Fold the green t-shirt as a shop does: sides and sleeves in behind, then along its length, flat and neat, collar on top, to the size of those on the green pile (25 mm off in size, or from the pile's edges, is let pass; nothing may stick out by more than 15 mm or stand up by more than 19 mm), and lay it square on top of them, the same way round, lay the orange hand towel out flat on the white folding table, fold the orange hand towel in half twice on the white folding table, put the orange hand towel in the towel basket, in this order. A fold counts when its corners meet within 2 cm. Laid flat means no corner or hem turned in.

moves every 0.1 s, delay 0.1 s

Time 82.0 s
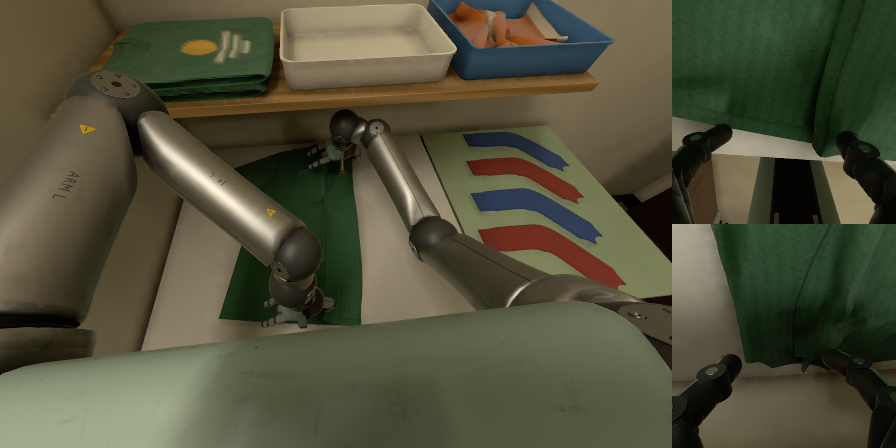C559 R503644405495589546401500489062t500456645i523603629m500536646r477603629e552607308 L482652278500600500599500511082t500551645i523399631m500451646r477399631e431546317 E494559

R510507523500500500500t500503500m500502501
R509508521i500503498m500513502r500501499
R509509519500500500500
R509509518m500504500r500502498
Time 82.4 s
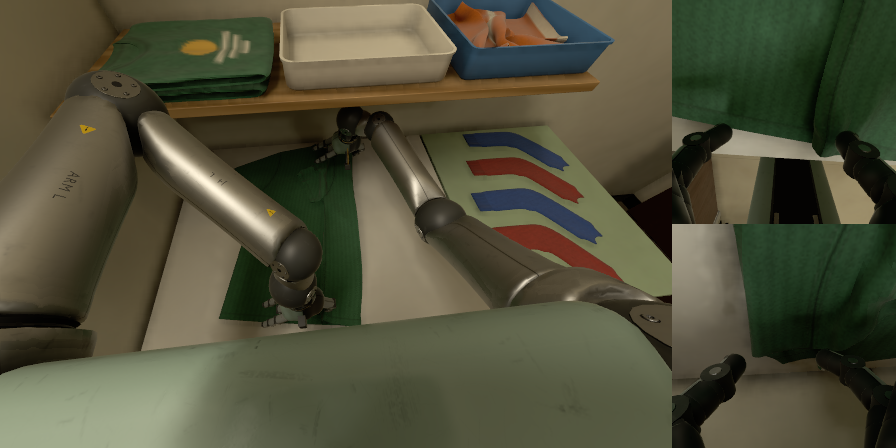C559 R507648414495589545401500489056t500460645i523599632m500534647r477601631e553601313 L482652278500600500599500511082t500551645i523399631m500451646r477399631e431546317 E494559

R508508517500500500500
R507507515
R503504509r500503497
R501500502
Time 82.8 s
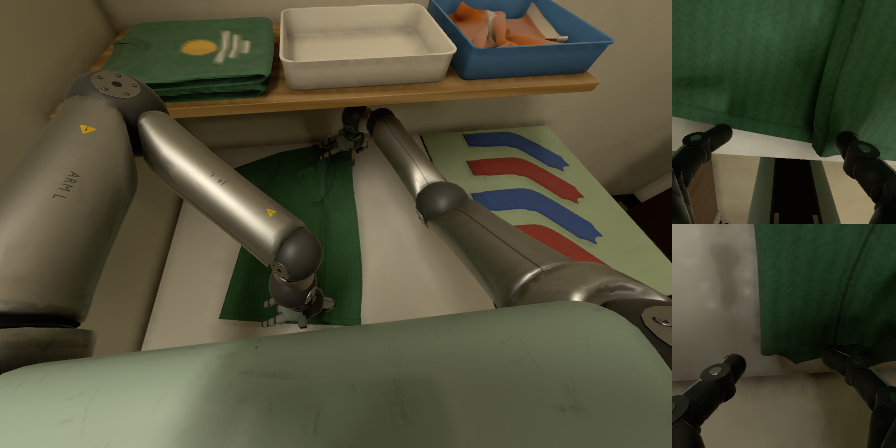C559 R511652422495589545401500489060t500460645i523603629m500538647r477600631e552593318 L482652278500600500599500511082t500551645i523399631m500451646r477399631e431546317 E494559

hold
hold
hold
hold
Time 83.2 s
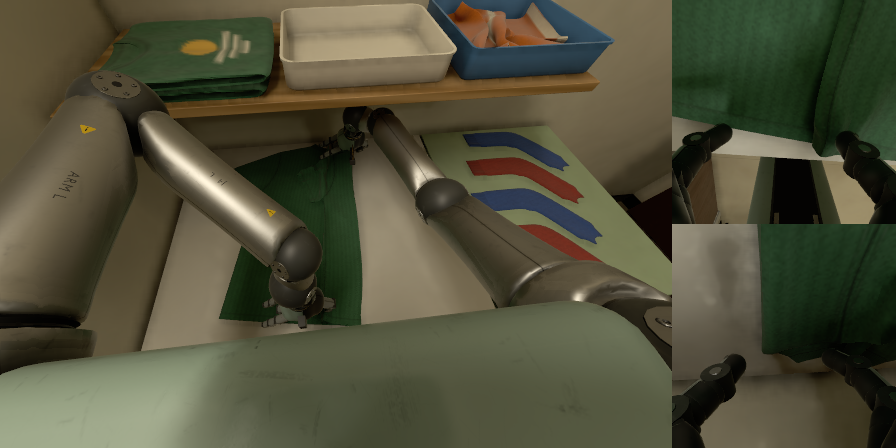C559 R511652423495589545401500489060t500460645i523603629m500538647r477600631e552594318 L482652278500600500599500511082t500551645i523399631m500451646r477399631e431546317 E494559

R500500498
hold
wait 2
L501500499500500499500
L505499498500499498500
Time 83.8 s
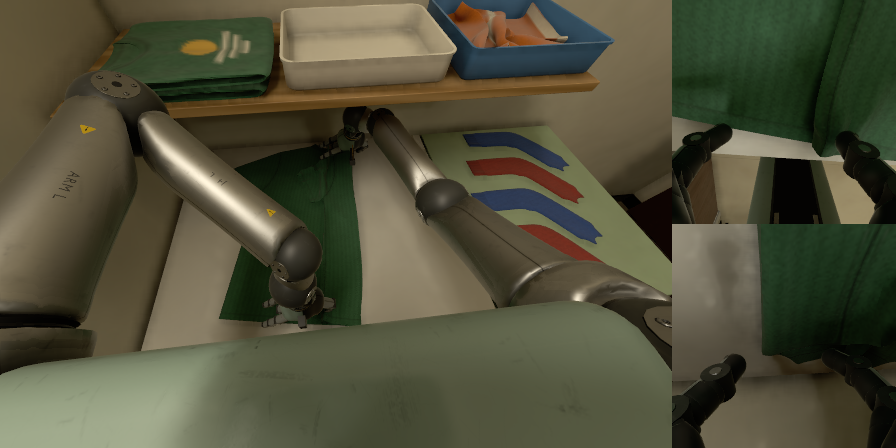C559 R511653423495589545401500489060t500460645i523603629m500538647r477600631e552594318 L482652278500600500599500511082t500551645i523399631m500451646r477399631e431546317 E494559

L511499497500496496500e494509499
L519498497499492493500e489515499
L526496497499488490500e488520497
L532494498499485488500e486527497
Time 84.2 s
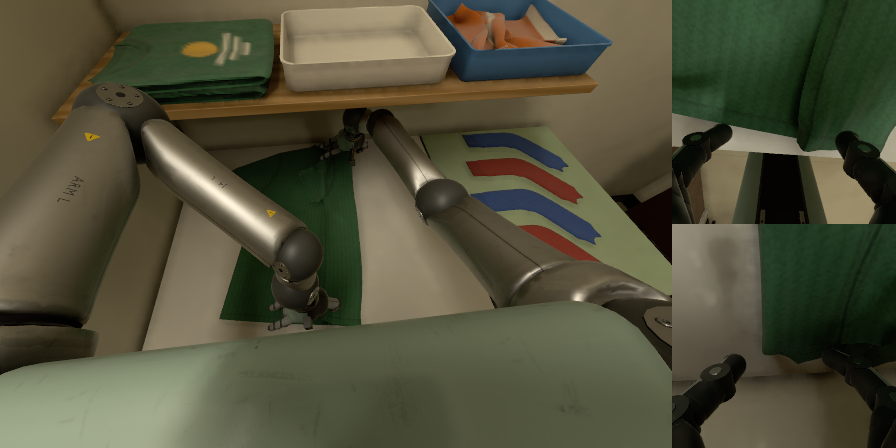C559 R511653423495589545401500489060t500460645i523603629m500538647r477600631e552594318 L488652278508600500598492520082t500551645i523399631m500451646r477399631e428552317 E494559

L537491500498481486500e485530495
L539489502497477485500e485535493
L540486506496474484500e481540491
L537485512494470483500e479543486
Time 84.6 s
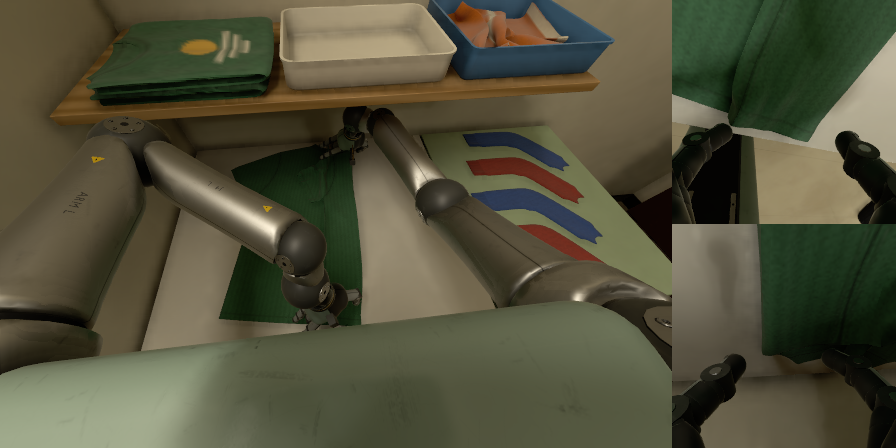C559 R511652423495589545401500489060t500460645i523603629m500538647r477600631e552594318 L505647278528596501584475549082t500551645i523399631m500451646r477399631e423566314 E494559

L532483518493467483500e476544483
L525483524493465483500e477544478
L517485530492463484500e477545474
L507489533491462485500e477543471
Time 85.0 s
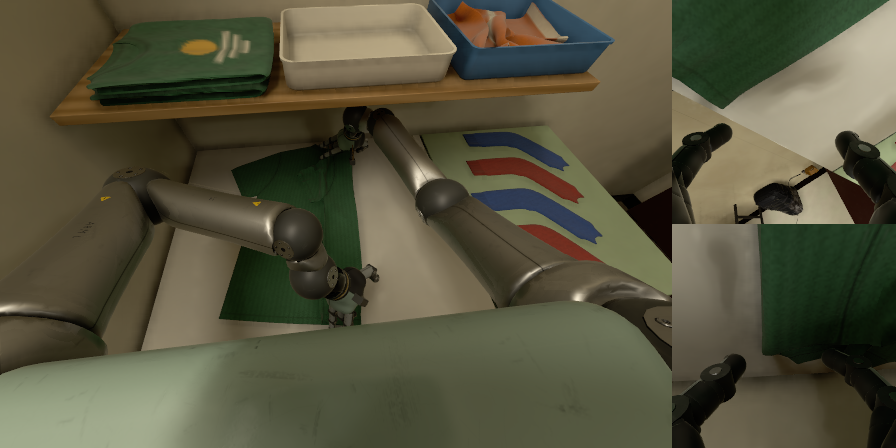C559 R511653423495589545401500489060t500460645i523603629m500538647r477600631e552594318 L518640288548587511541466585082t500551645i523399631m500451646r477399631e415585305 E494559

L498493536491461486500e478541468
L488497538490461488500e479538465
L479502536490462490500e480534464
L472507534491464491500e481529464
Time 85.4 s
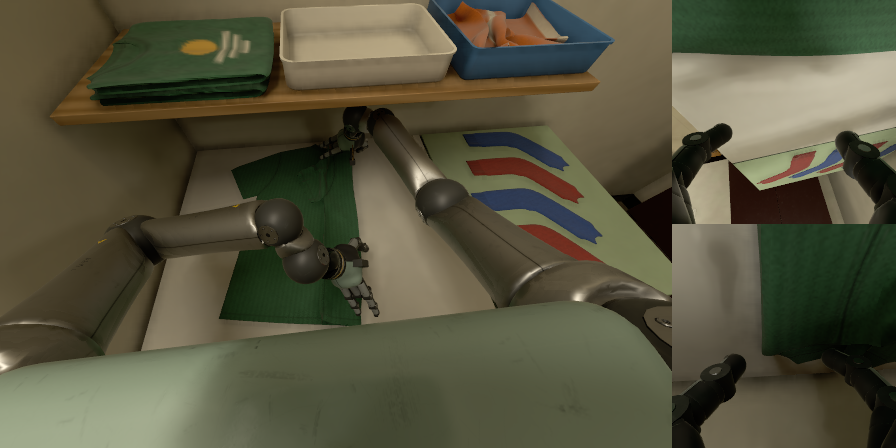C559 R511653423495589545401500489060t500460645i523603629m500538647r477600631e552594318 L516638305553580528482479596082t500551645i523399631m500451646r477399631e407601291 E494559

L468510529492466493500e482526466
L466512524493469495500e486521469
L465512520494472496500e487517470
L468512515496477497500e489513474
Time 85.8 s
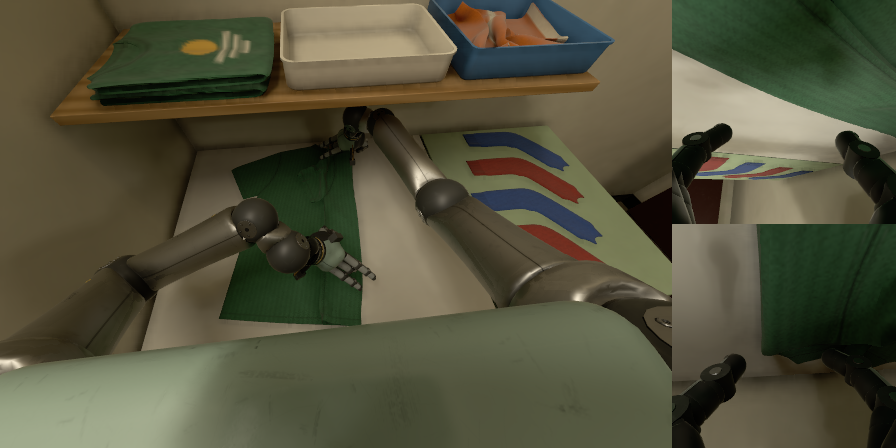C559 R511653423495589545401500489060t500460645i523603629m500538647r477600631e552594318 L504642317545580540440493580082t500551645i523399631m500451646r477399631e402608281 E494559

L472511510497481498500e491510479
L478508507497486499500e494507485
L485505504498490500500e496504490
L493502501500495500500e498502495
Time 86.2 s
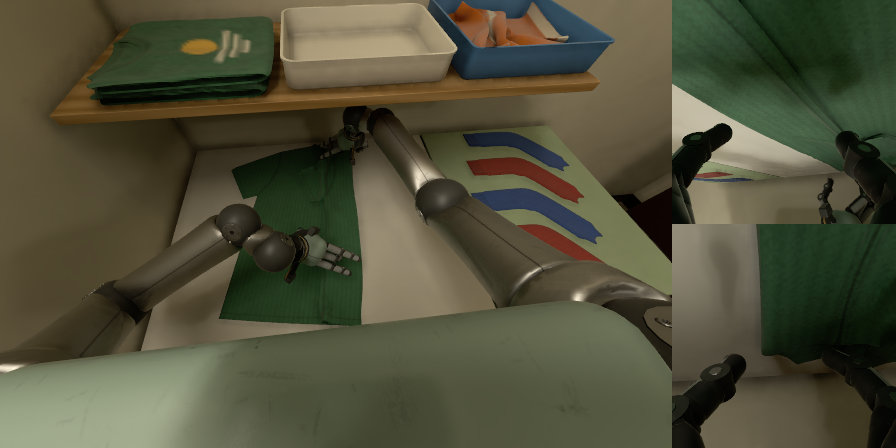C559 R511652423495589545401500489060t500460645i523603629m500538647r477600631e552594318 L491647323535581547420500560082t500551645i523399631m500451646r477399631e398612271 E494559

L498500500e499501498
L500499499500500500500
L501499499
hold
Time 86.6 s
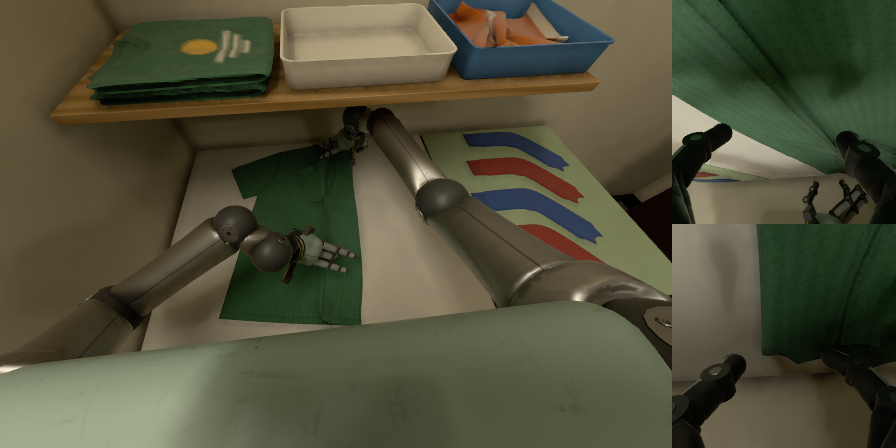C559 R511652423495589545401500489060t500460645i523603629m500538647r477600631e552594318 L489647323533581548417501556082t500551645i523399631m500451646r477399631e397613270 E494559

L501499500
L500497505501499500500
L497493516503497500500e503502500
L494489530504495500500e506504500
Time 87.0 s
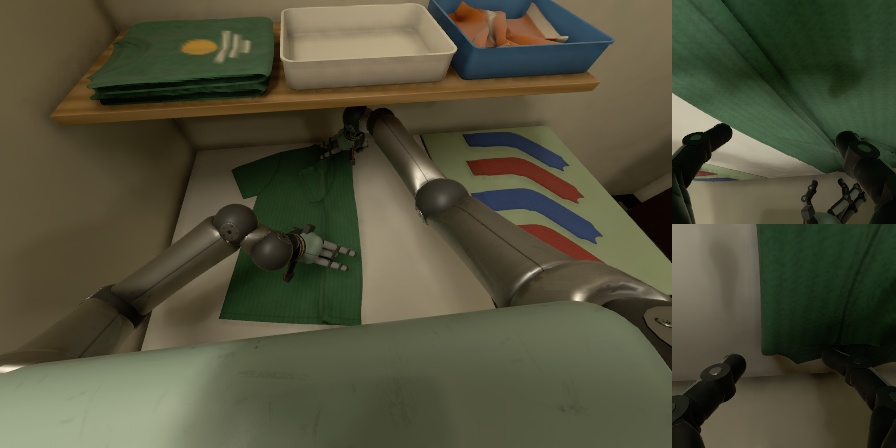C559 R511652423495589545401500489060t500460645i523603629m500538647r477600631e552594318 L489647325533581549416500555082t500551645i523399631m500451646r477399631e397613270 E494559

L489486543505492499500e509505500
L481483554507490499500e510506499
L472481560507488500500e511507500
L461481562506485500500e514507500
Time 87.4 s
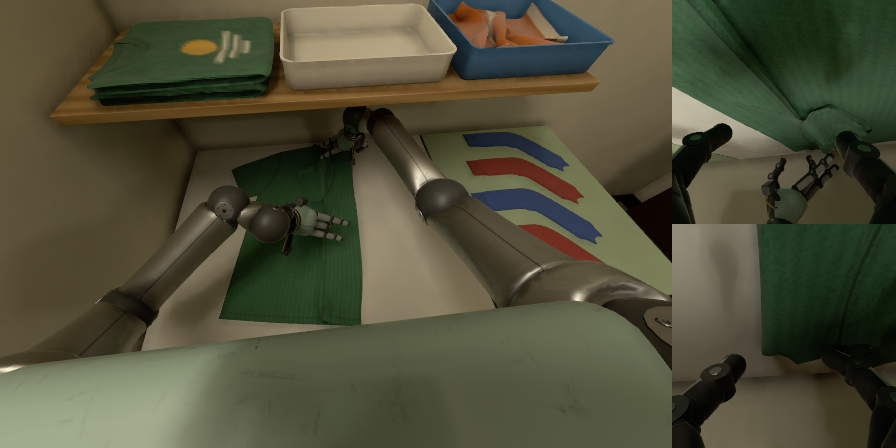C559 R511653423495589545401500489060t500460645i523603629m500538647r477600631e552594318 L480640350525575561409497542082t500551645i523399631m500451646r477399631e402616270 E494559

L451484561504483500500e515508499
L441490555502483501500e515509498
L435497546500483501500e514509497
L431505536498482500500e513508496
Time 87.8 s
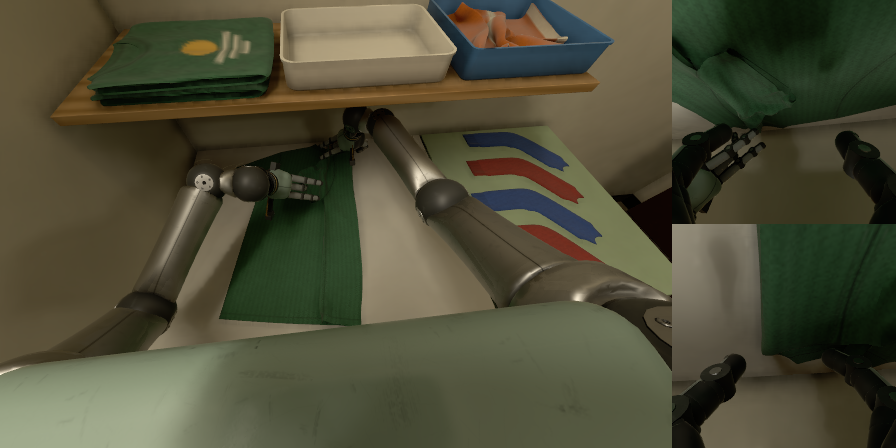C559 R511653423495589545401500489060t500460645i523603629m500538647r477600631e552594318 L455636374509574566402496518082t500551645i523399631m500451646r477399631e409620270 E494559

L432513524496483499500e512507496
L436519513494486499500e510506496
L445522505493488499500e509505497
L455522499493490499500e507504497
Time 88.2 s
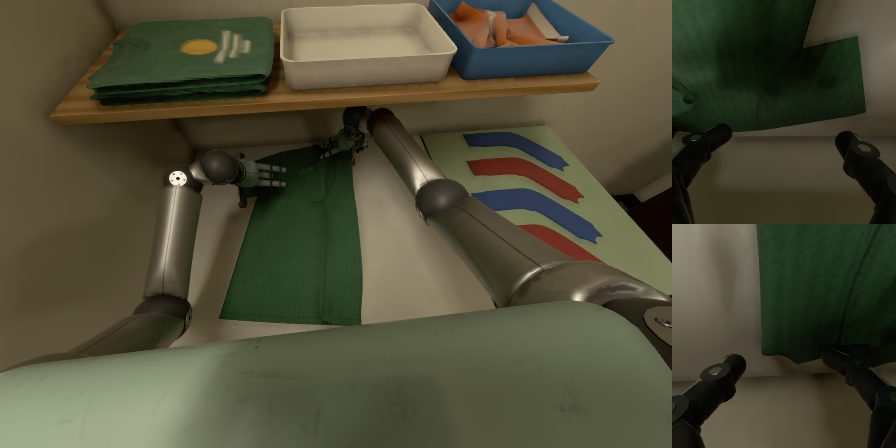C559 R511652423495589545401500489060t500460645i523603629m500538647r477600631e552594318 L430643381498579561400498499082t500551645i523399631m500451646r477399631e414622268 E494559

L467519495495492499500e504503497
L478513495496495499500e501501498
L490507496498497499500
hold
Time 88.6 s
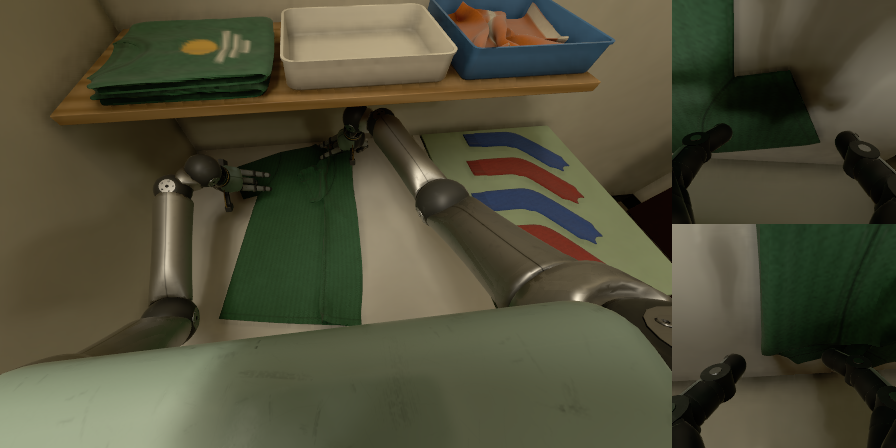C559 R511653423495589545401500489060t500460645i523603629m500538647r477600631e552594318 L417651380495584554401501489082t500551645i523399631m500451646r477399631e418624267 E494559

hold
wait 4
L501498499
hold
hold
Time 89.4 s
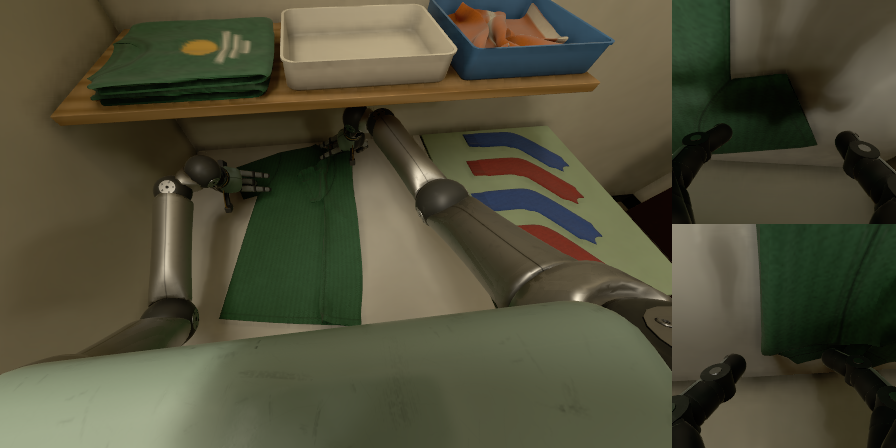C559 R511653423495589545401500489060t500460645i523603629m500538647r477600631e552594318 L417651380494584554401500489082t500551645i523399631m500451646r477399631e417624267 E494559

hold
Rt500503500m500497500r500502498 L499499504t500495500i500498498m500503500r500498498
R501500498t500505500m500495500 L498499508499500500500t500492500m500507500
R501501499 L497499509498500500500t500489500m500510500
R501501499t500505500m500495500r500503497 L497500510t500490500m500511500r500498498
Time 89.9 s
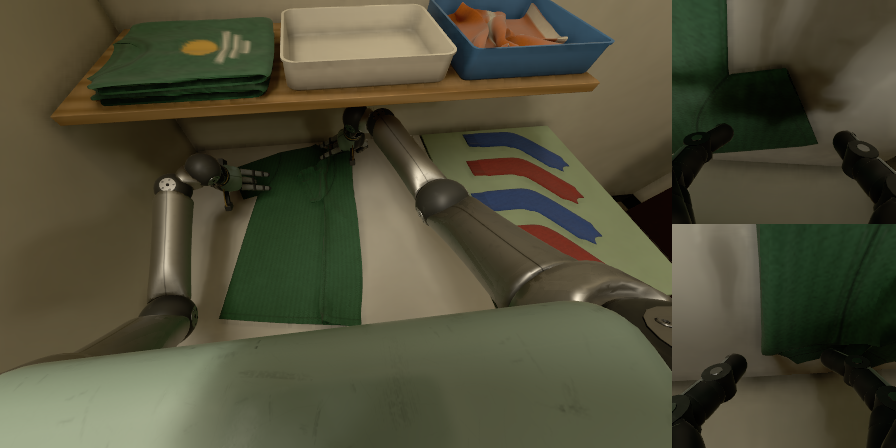C559 R511653423495589545401500489056t500462645i523603629m500536647r477600632e552594318 L416651382494584554401500489076t500548645i523400631m500453646r477399631e417623269 E494559

R500500499499500500500t500505500m500495500 L496500511499500500500m500512500
R500500498t500505500m500495500 L496499511498500500500t500494500m500512500
R500500499t500505500m500495500 L496500512t500492500m500512500
R501501498t500505500m500495500 L496500513499500500500t500490500m500505500
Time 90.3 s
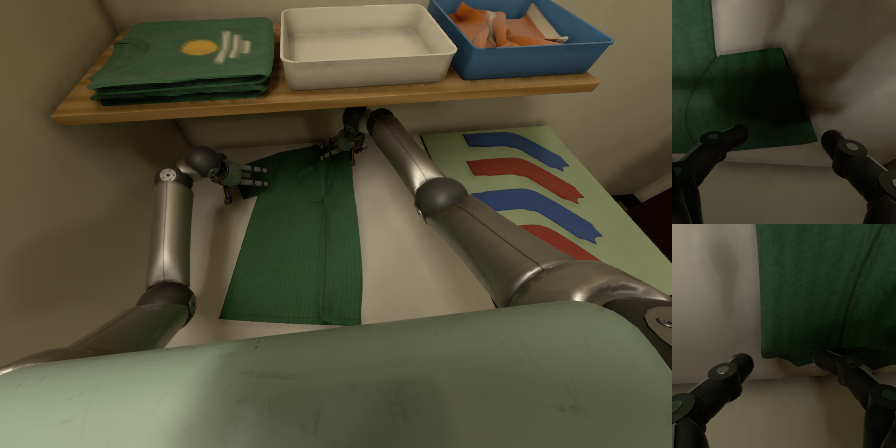C559 R511654423495590544401500489044t500468645i523603629m500530647r477599632e552593318 L415652388495586551401500489052t500538645i523400632m500468646r477400631e416619275 E494559

R501501498t500506500m500495500 L495500513498500500500t500489500m500505500
R501501499t500506500m500495500 L496500513t500497499m500506499r500498498
R501501499t500506500m500495500 L496500513499500500500t500487496i500500499m500523493r500500499
R500500499500500501500t500506500m500495500 L495500513498500500500t500498500i500497498m500501500r500497498
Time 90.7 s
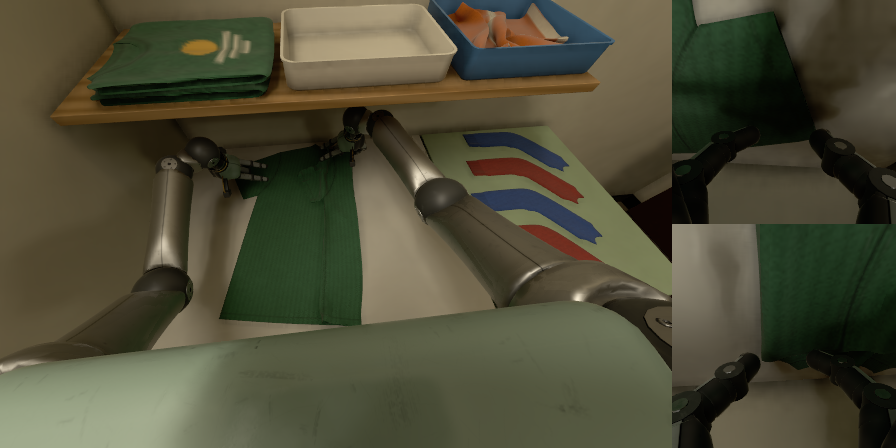C559 R511655423496590544401500489034t500473645i523603629m500525647r477599632e552593318 L413653393495587549401500489037t500529645i523400632m500474646r477400632e414615280 E494559

R500501498t500506500m500495500 L495500513t500493499i500498498m500506499r500497498
Rt500506500m500495500 L496500513499500500500t500501501i500497498m500490503r500497498
R501501498t500506500m500495500 L496500512498500500500t500501501i500496496m500494502r500497497
R501500499t500506500m500495500 L497499512
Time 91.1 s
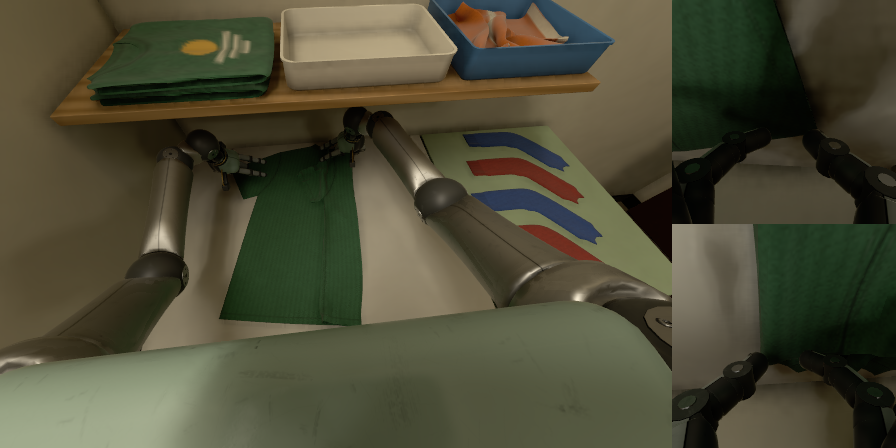C559 R511655423495590544401500489021t500480645i523603629m500518647r477599632e552593318 L410653400495588546401500489025t500524644i523400632m500481645r477399630e413608288 E494559

R501501499499500500500t500506500m500495500 L497499511499500500500i500497498r500498498
Rt500506500m500495500 L497499509499500500500r500496497
R500500498m500495500 L498499509499500500500
Rt500507497i500498502m500489496r500502498 L497500508499500500500r500498498
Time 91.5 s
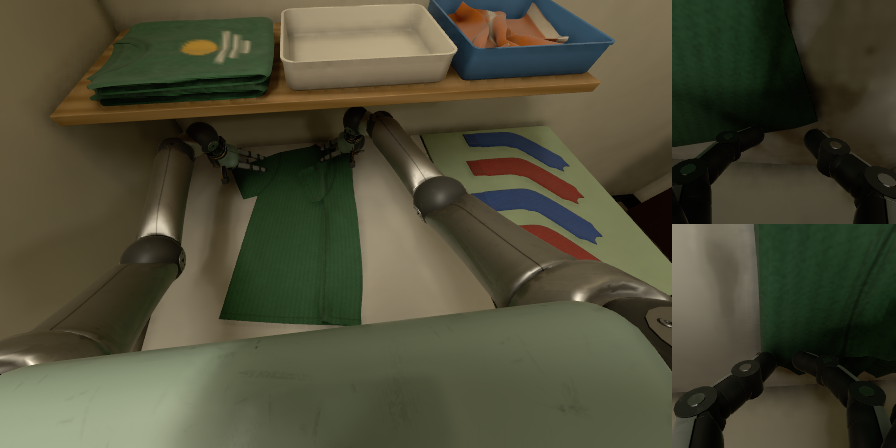C559 R511656423495590543401500489009t500486645i523603629m500513647r477599632e551593318 L408654405495589544401500489031t500525645i523397629m500477647r477399630e413603293 E494559

Rt500502500i500500501m500499500r500503497 L498499505
R501499499m500500501r500503498
Rm500503502r500503498
Rr500504496
